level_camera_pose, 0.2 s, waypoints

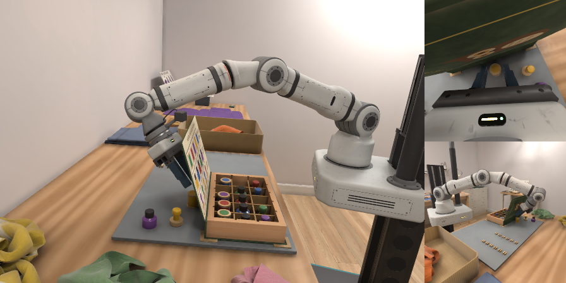R -39 315 699, 62 76 -19, -29 0 -96, 36. Camera 402, 2 29 96, 100 -7 0
R490579425562576481471500404036

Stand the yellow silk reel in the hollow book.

R490580425562576481471500404046
